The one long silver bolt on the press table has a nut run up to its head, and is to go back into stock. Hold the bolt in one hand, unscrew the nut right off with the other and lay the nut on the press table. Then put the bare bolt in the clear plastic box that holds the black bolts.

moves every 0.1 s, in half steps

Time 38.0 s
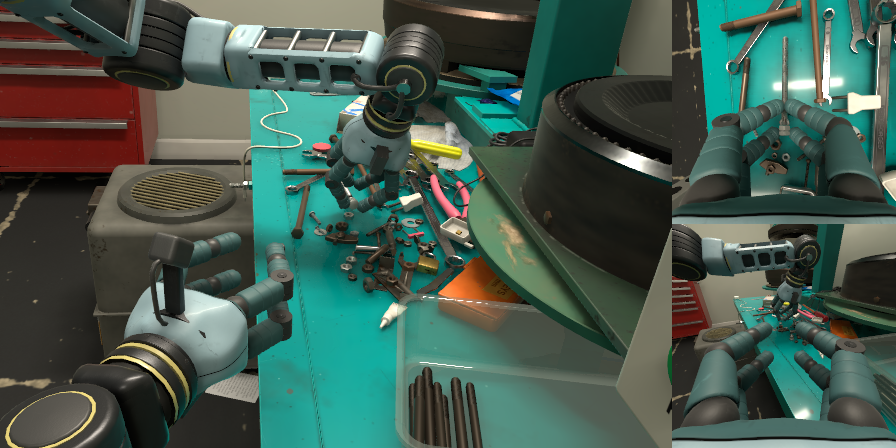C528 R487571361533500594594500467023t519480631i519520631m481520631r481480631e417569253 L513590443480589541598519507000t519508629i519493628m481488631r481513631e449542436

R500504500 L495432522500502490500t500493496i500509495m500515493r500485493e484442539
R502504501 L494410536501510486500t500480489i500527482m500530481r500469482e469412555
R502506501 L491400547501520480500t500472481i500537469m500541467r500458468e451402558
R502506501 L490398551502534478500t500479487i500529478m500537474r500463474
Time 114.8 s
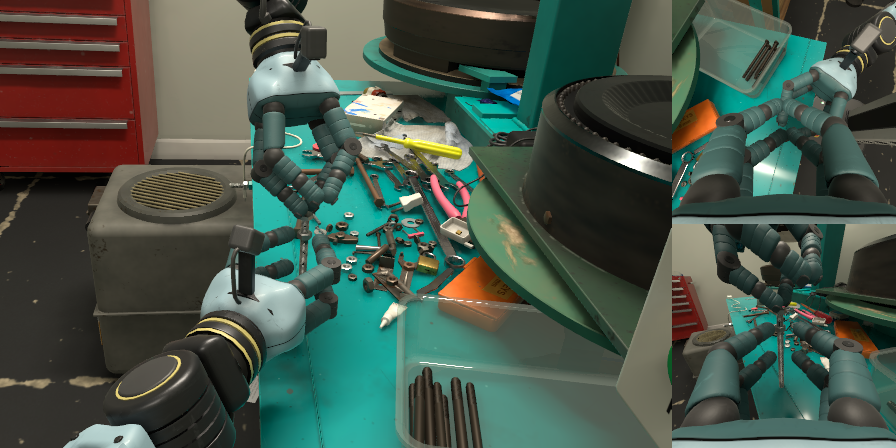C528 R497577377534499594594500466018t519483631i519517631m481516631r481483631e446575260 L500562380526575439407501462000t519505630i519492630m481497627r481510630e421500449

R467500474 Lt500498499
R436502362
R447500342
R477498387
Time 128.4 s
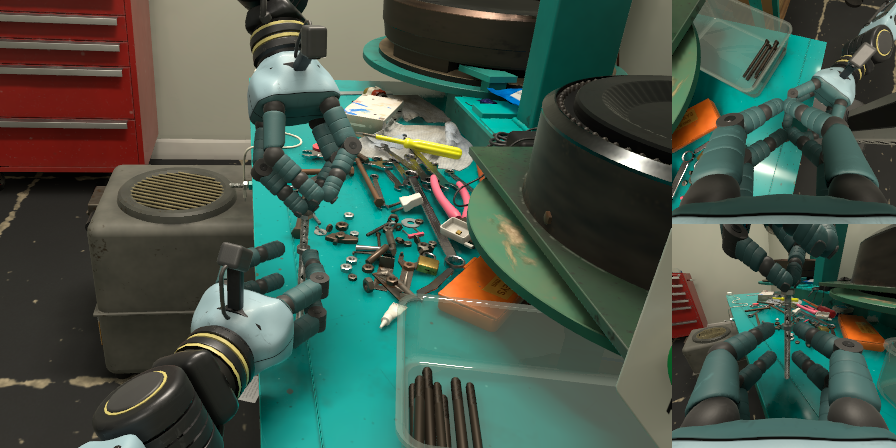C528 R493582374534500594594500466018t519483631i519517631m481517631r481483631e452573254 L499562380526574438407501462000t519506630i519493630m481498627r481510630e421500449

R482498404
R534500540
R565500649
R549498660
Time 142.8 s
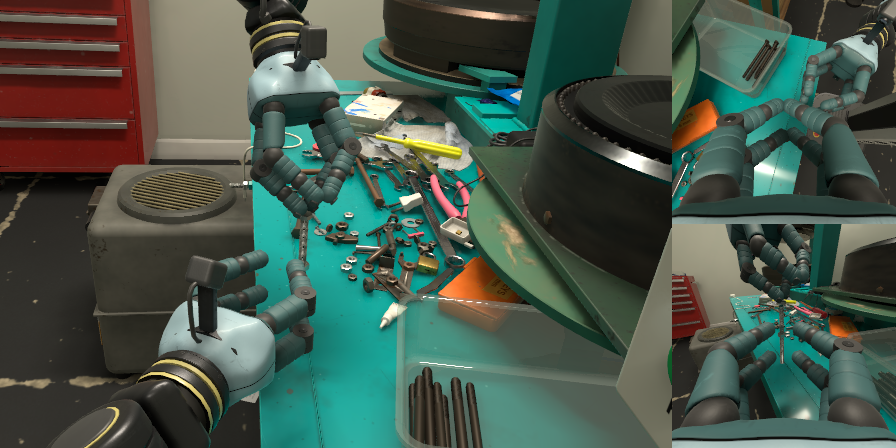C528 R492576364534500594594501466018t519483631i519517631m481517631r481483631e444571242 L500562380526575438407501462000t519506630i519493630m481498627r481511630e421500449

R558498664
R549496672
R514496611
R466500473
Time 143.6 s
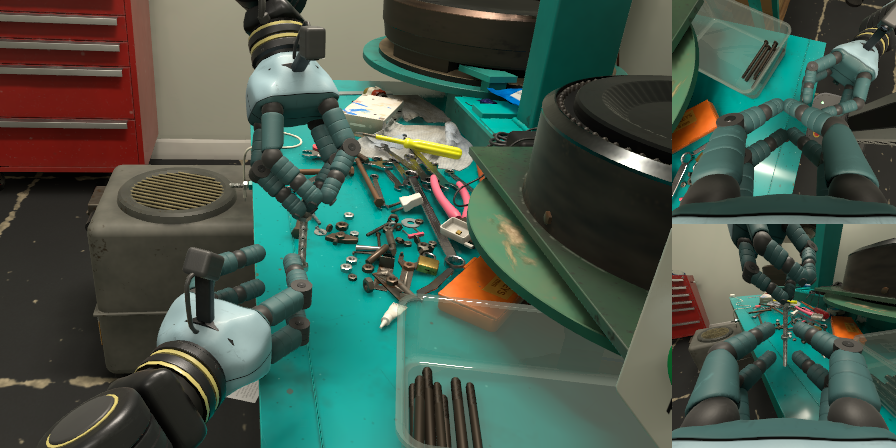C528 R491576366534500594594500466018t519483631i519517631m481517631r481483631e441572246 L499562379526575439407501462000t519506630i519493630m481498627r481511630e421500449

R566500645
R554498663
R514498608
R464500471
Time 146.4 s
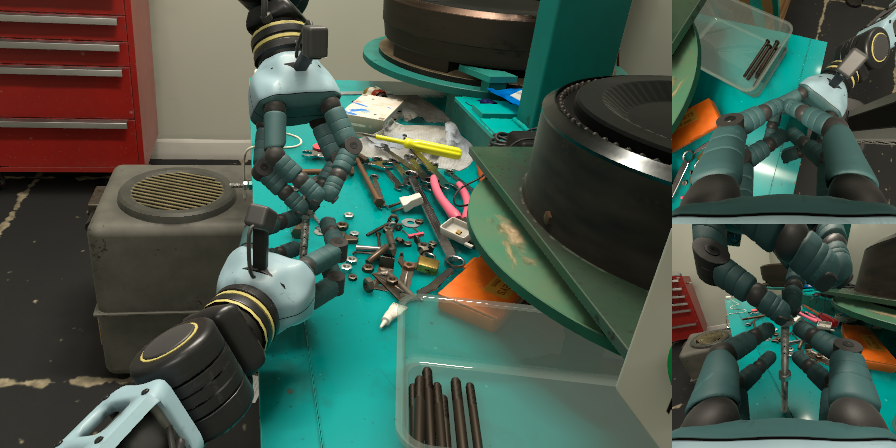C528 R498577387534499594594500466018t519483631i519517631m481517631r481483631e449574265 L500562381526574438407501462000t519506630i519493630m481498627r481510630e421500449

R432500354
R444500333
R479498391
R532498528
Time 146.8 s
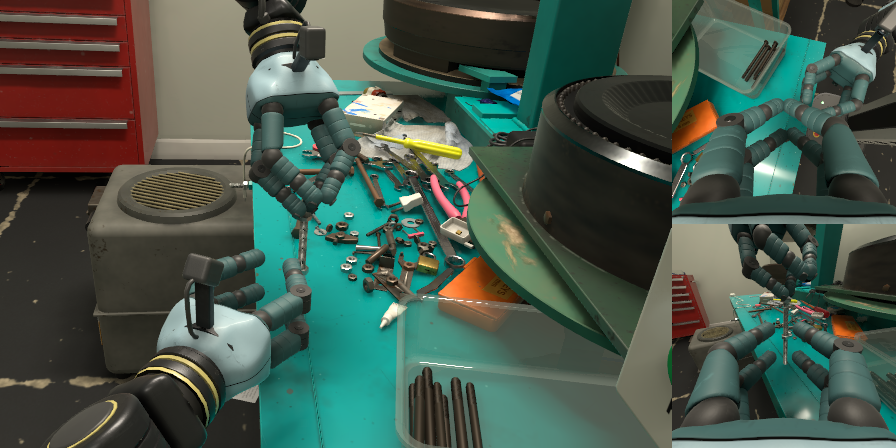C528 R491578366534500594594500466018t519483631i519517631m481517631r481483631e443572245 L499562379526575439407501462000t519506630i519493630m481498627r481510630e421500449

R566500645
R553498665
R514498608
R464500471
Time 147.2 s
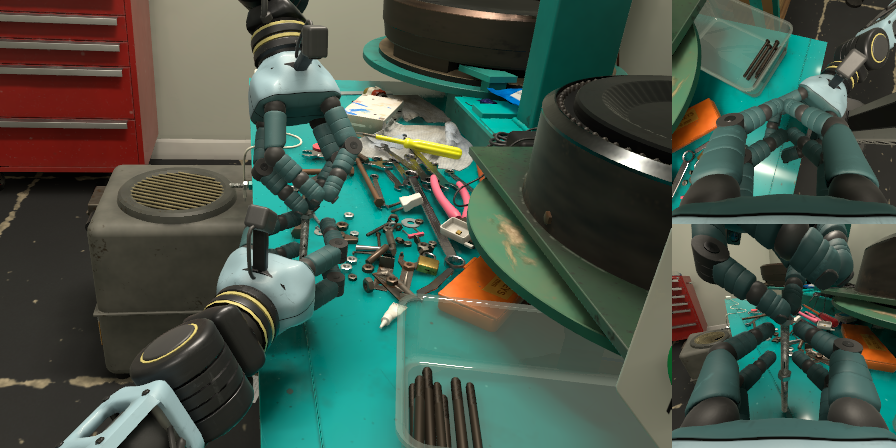C528 R499578387534499594594500466018t519483631i519517631m481517631r481483632e449574265 L500562381526574438407501462000t519506630i519493630m481498627r481511630e421500449

R432502354
R446500334
R475498380
R501498444
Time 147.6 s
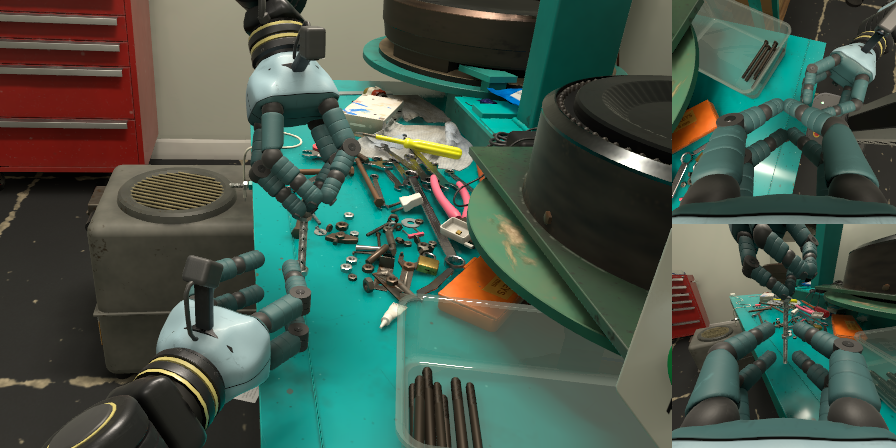C528 R491578365534500594594500466018t519483631i519517631m481517631r481483631e444572245 L499562379526575439407501462000t519506630i519493630m481498627r481511630e421500449

hold
R504500495
hold
hold
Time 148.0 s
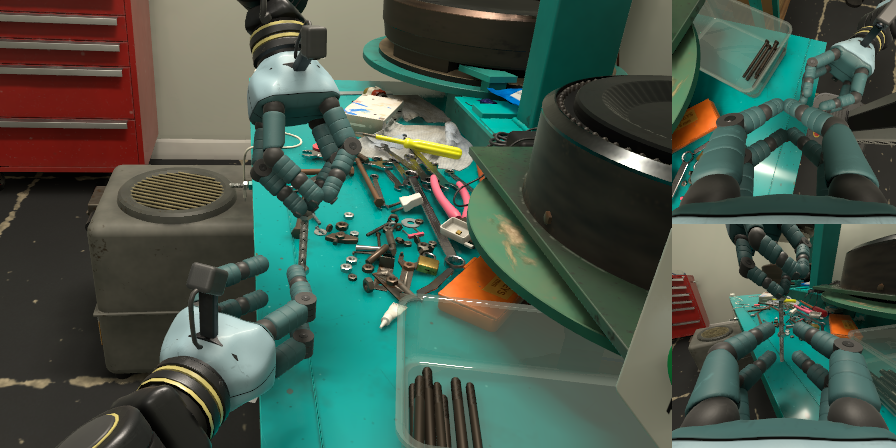C528 R492578364534500594594500466018t519483631i519517631m481517631r481483631e447571241 L500562380526574438407501462000t519506630i519493630m481498627r481511630e421500449

R533498590
R560496668
R549494672
R510496603
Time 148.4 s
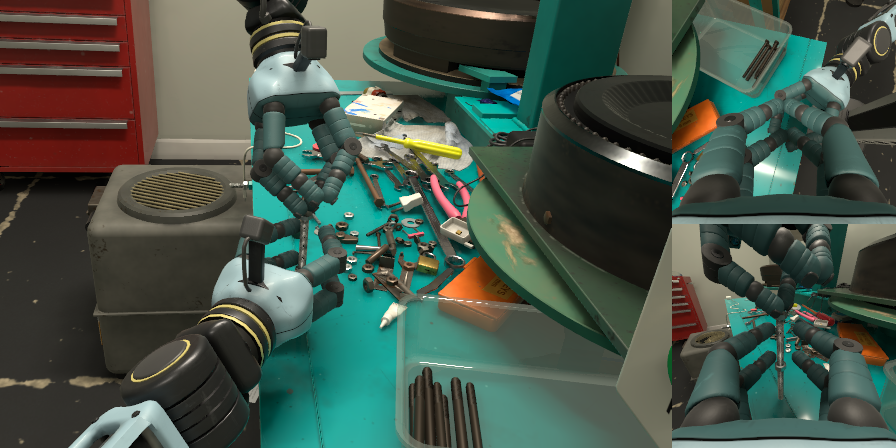C528 R499578385534499594594500466018t519483631i519517631m481517631r481483631e449574261 L500562380526574438407501462000t519506630i519493630m481498627r481511630e421500449

R462500462
R433500350
R448500338
R483498402
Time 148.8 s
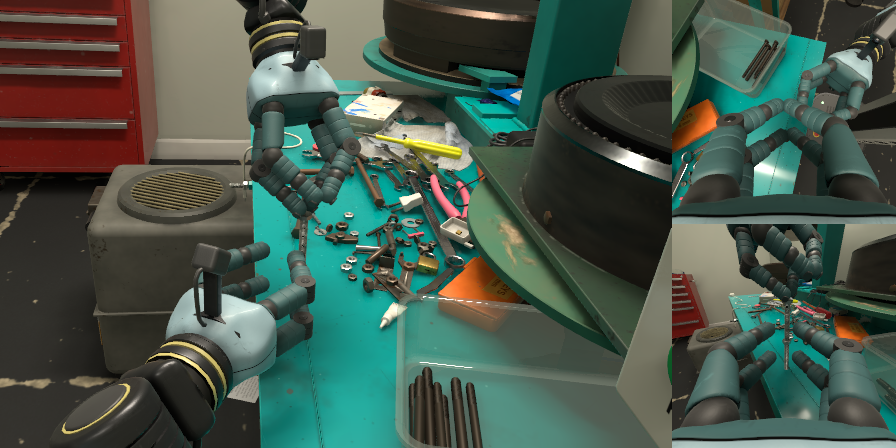C528 R491578368534500594594500466018t519483631i519517631m481517631r481483631e443573249 L499562380526575439407501462000t519506630i519493630m481498627r481511630e421500449

R536498541
R568498649
R550498662
R509498597
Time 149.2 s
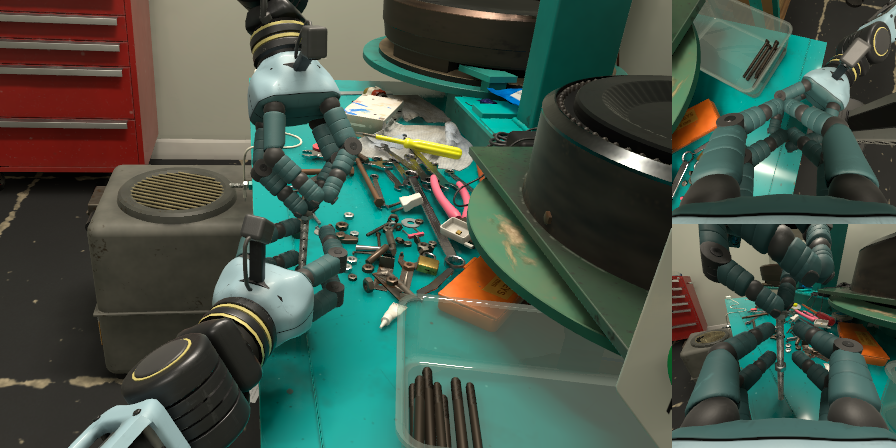C528 R499578385534499594594500466018t519483631i519517631m481517631r481483631e449574261 L500562381526574438407501462000t519506630i519493630m481498627r481511630e421500449

R460500458
R432500348
R448500338
R484498405
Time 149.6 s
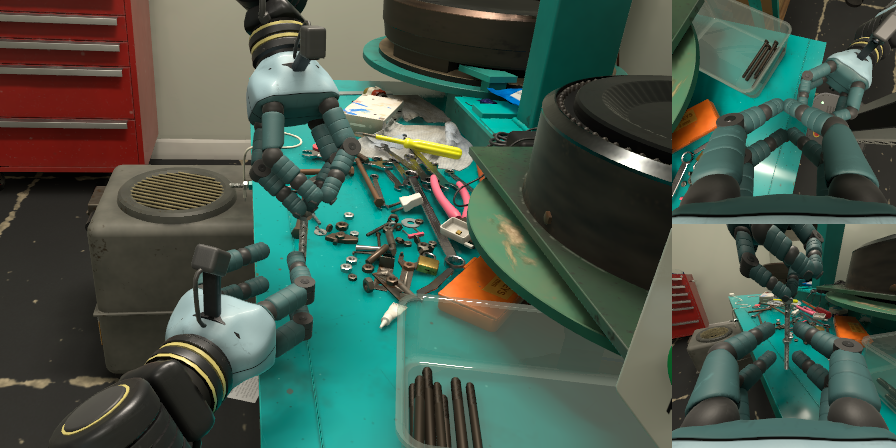C528 R491578368534500594594500466018t519483631i519517631m481517631r481483631e443573249 L499562380526575439407501462000t519506630i519493630m481498627r481511630e421500449

R536498541
R568500649
R549498660
R509498597
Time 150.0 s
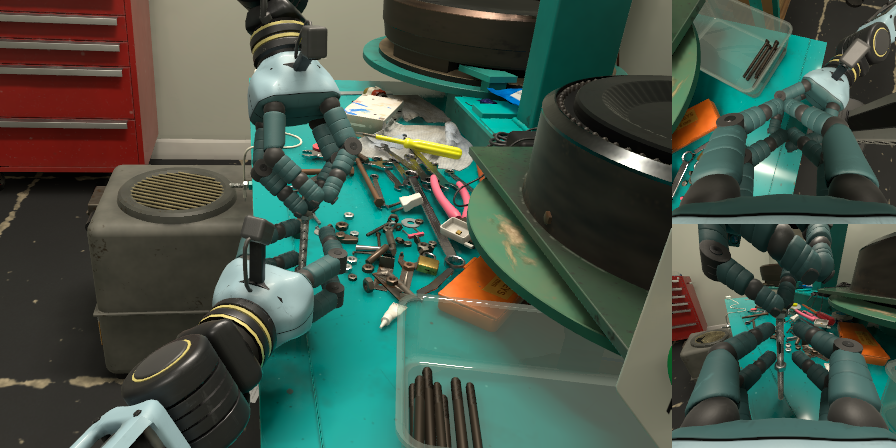C528 R499578385534499594594500466018t519483631i519517631m481517631r481483631e450574261 L500562381526574438407501462000t519506630i519493630m481498627r481511630e421500449

R460500458
R432502348
R448500338
R485498404
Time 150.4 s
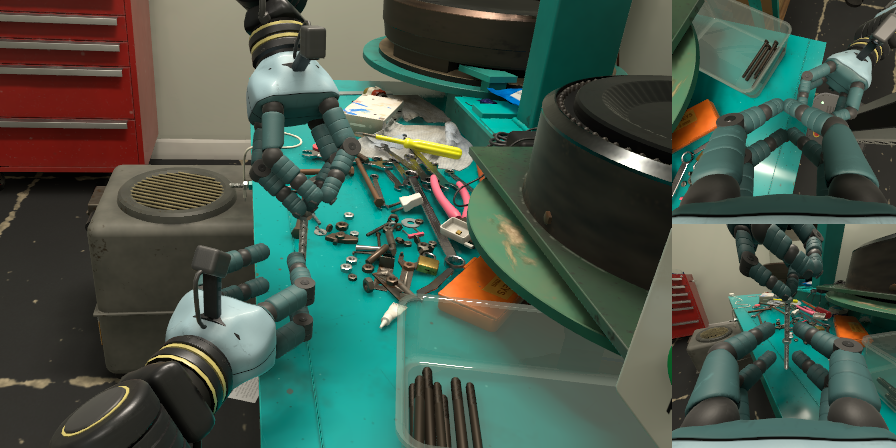C528 R491578368534500594594500466018t519483631i519517631m481517631r481483631e443573248 L499562380526575439407501462000t519506630i519493630m481498627r481511630e421500449

R536498541
R567500650
R548498661
R509498597
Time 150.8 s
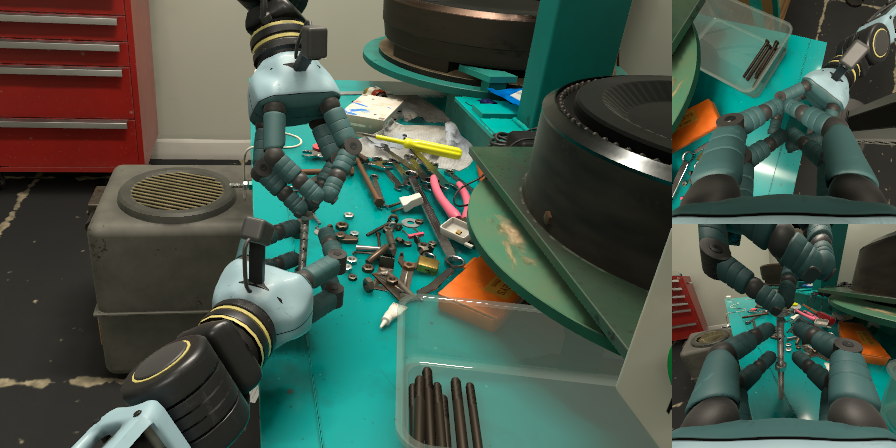C528 R498578383534499594594500466018t519483631i519517631m481517631r481483631e450574261 L500562380526575438407501462000t519506630i519493630m481498627r481511630e421500449

R461500459
R432502348
R448500338
R483498402
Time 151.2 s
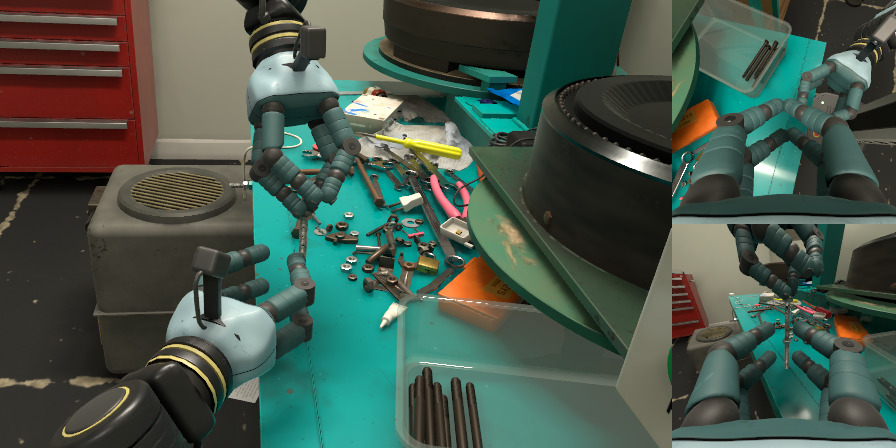C528 R491578368534500594594500466018t519483631i519517631m481517631r481483631e444573248 L499562380526575439407501462000t519506630i519493630m481498627r481511630e421500449

R536498541
R565500649
R551498661
R509498597
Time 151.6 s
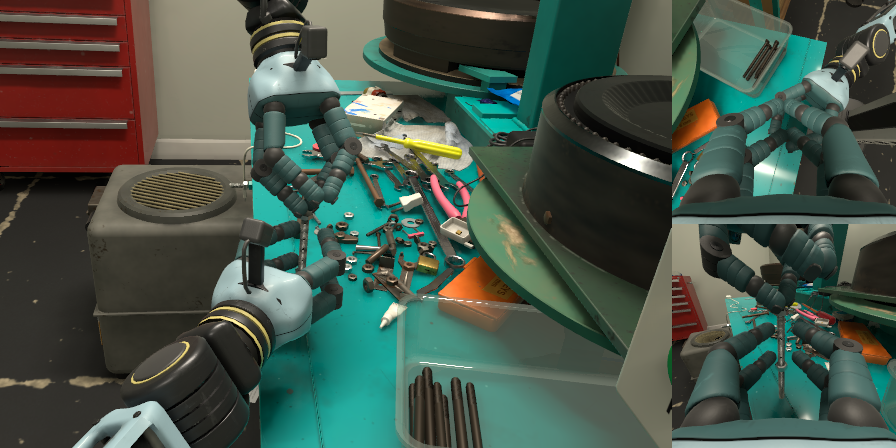C528 R499578385534499594594500466018t519483631i519517631m481517631r481483631e450574260 L500562381526574438407501462000t519506630i519493630m481498627r481511630e421500449

R462500457
R432502348
R448500338
R485498404
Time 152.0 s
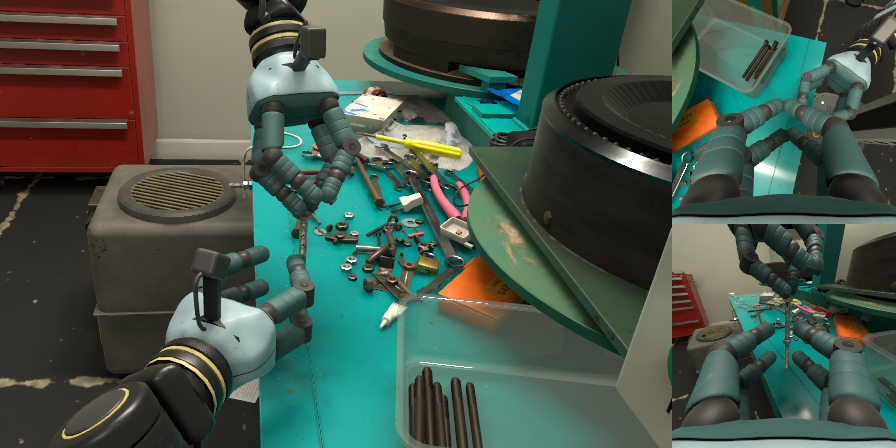C528 R491579368534500594594500466018t519483631i519517631m481517631r481483631e444573248 L499562380526575439407501462000t519506630i519493630m481498627r481511630e421500449

R536498541
R568500649
R551498661
R509498597
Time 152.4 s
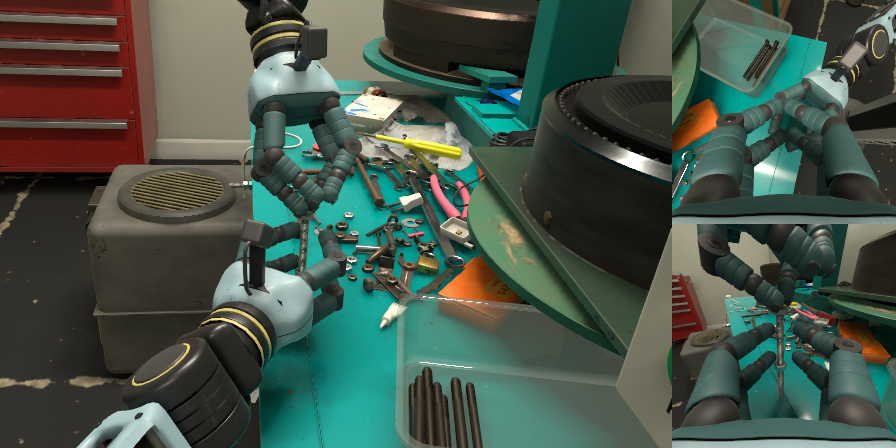C528 R499579385534499594594500466018t519483631i519517631m481517631r481483631e451574260 L500562381526574438407501462000t519506630i519493630m481498627r481511630e421500449

R461500459
R432500348
R448500338
R477498387
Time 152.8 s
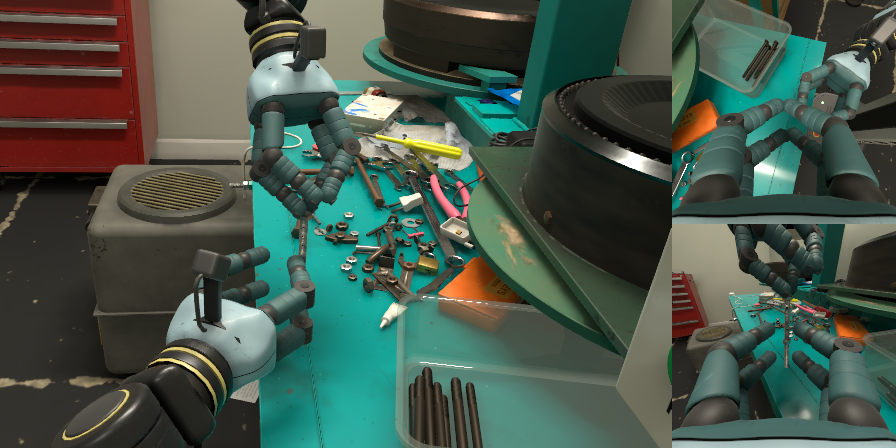C528 R491579368534500594594500466018t519483631i519517631m481517631r481483631e445573248 L499562380526575439407501462000t519506630i519493630m481498627r481511630e421500449

R501498450
hold
hold
R501498498
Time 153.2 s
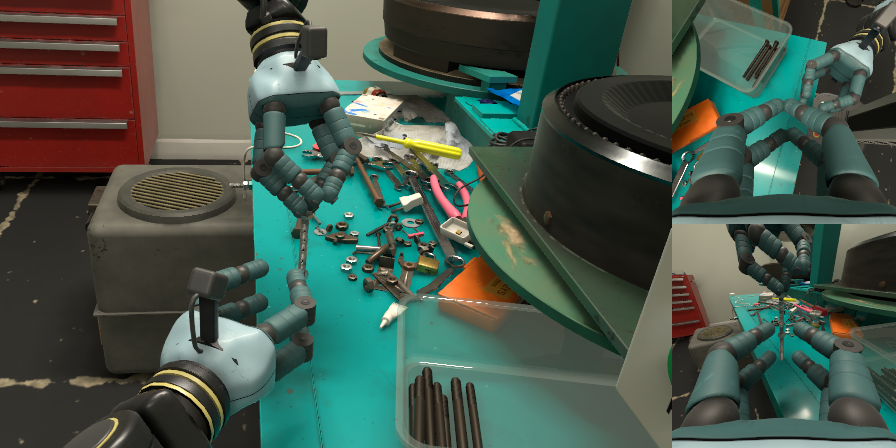C528 R492579365534500594594501466018t519483631i519517631m481517631r481483631e448571241 L500562380526574438407501462000t519506630i519493630m481498627r481511630e421500449

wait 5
R500500500
hold
hold
R533500590
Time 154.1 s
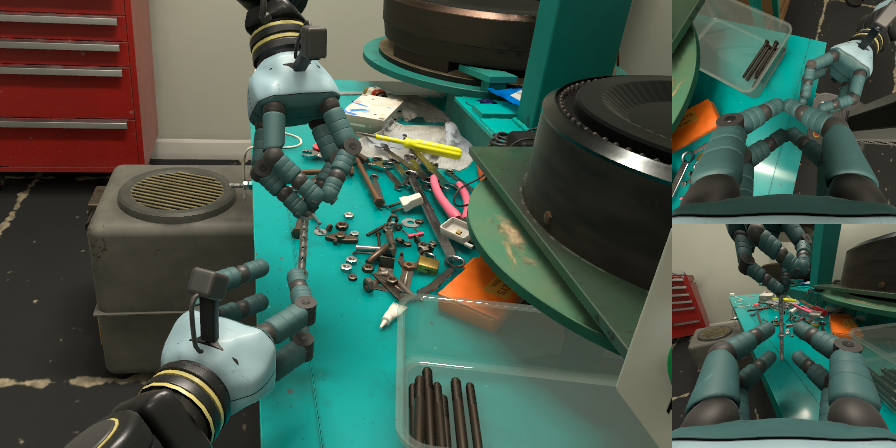C528 R492579365534500594594501466018t519483631i519517631m481517631r481483631e449571241 L500562380526575438407501462000t519506630i519493630m481498627r481511630e421500449

R560498668
R549496672
R512496604
R462500462
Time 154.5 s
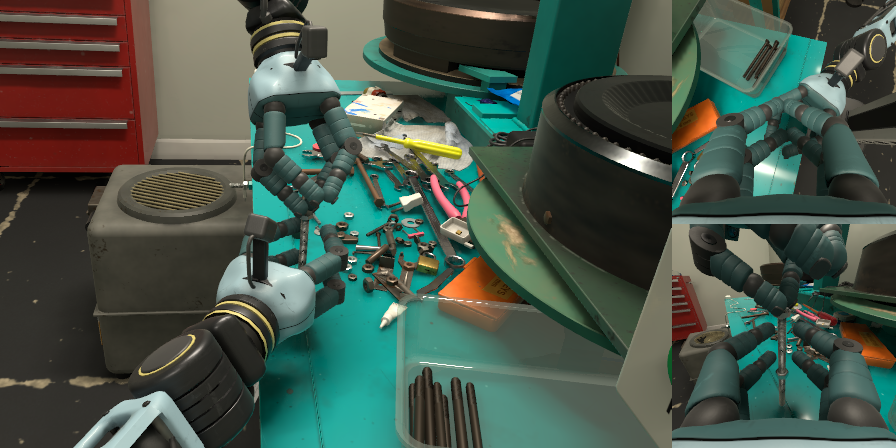C528 R499579387534499594594500466018t519483631i519517631m481517631r481483631e451574264 L500562381526574438407501462000t519506630i519493630m481498627r481511630e421500449

R432500351
R446500337
R483498402
R536498541
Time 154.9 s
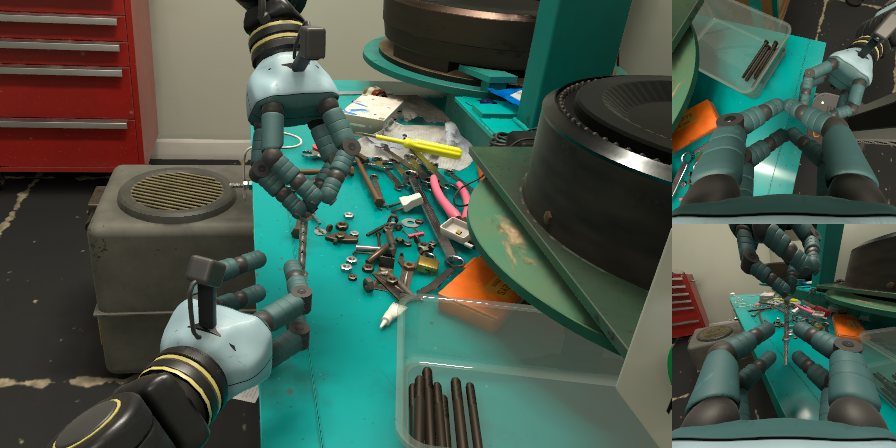C528 R491579367534500594594500466018t519483631i519517631m481517631r481483631e445572244 L499562379526575439407501462000t519506630i519493630m481498627r481511630e421500449

R568500649
R550498662
R509498597
R461500459
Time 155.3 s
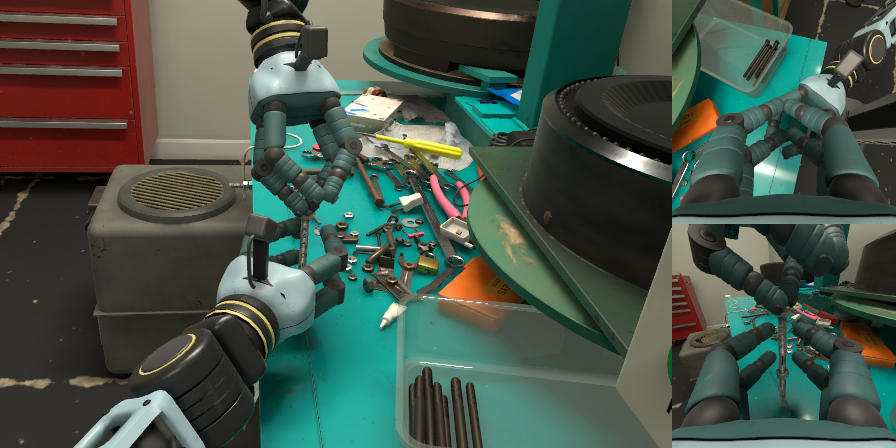C528 R499579386534499594594500466018t519483631i519517631m481517631r481483632e451574264 L500562381526574438407501462000t519506630i519493630m481498627r481511630e421500449

R432502348
R448500338
R483498402
R536498541
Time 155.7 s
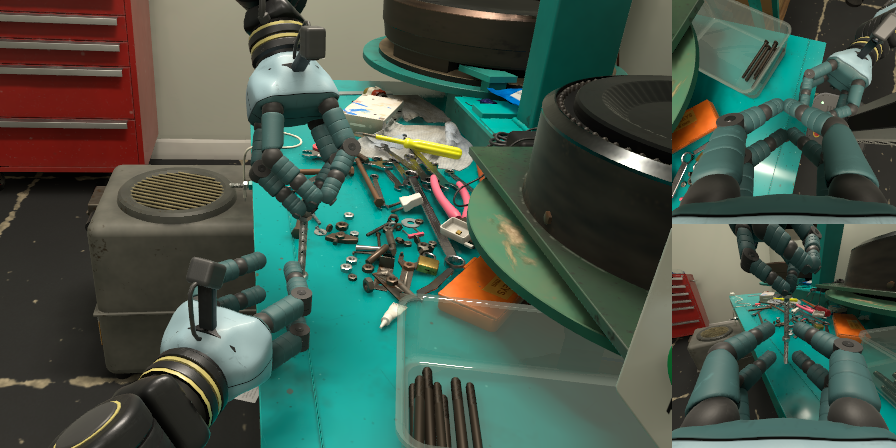C528 R491579367534500594594500466018t519483631i519517631m481517631r481483631e446572244 L499562379526575439407501462000t519506630i519493630m481498627r481511630e421500449

R567500650
R550498662
R509498597
R461500459
